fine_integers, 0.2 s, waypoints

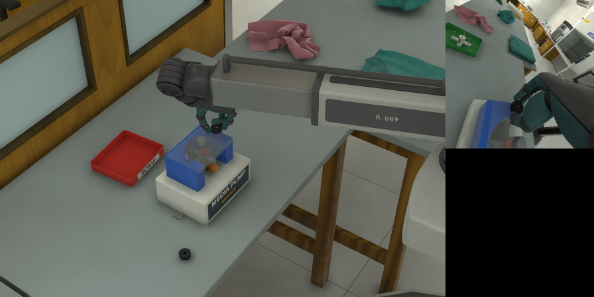R 663 103 179, 0 0 -100, -47 -88 0, 25, tips 15 26 122, 24 65 123, 7 67 124, -8 32 78, -18 32 70. Base. Camera -139 1199 1337, 43 -60 -67, -82 -57 -2
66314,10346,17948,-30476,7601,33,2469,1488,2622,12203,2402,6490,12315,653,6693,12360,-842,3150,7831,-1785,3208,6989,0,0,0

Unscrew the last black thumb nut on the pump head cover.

66337,10384,17923,-31427,270,43,643,1743,5132,11228,2147,5264,11967,597,5386,11771,-833,2988,7185,-1641,3078,6330,47,83,1
